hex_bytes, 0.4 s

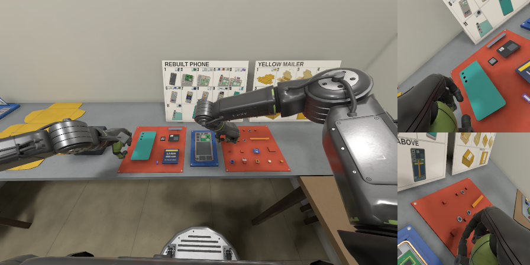R 121 458 383, 2 100 0, 95 -2 31, 3, tips 17 33 106, 18 58 107, 6 44 69, -10 41 62, -21 40 55. L -278 425 308, 0 100 0, 2 0 -100, 13, tips 17 -27 107, 17 -67 108, 6 -43 74, -10 -40 66, -21 -39 60. Base. Camera 487, 0 73 69, 100 0 0

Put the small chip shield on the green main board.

9556E07F67FC82D196FBF8008008008008008008017FE80E800800800800800800800800800800800800DB2800800800800800800800800800800800800800800800800800800
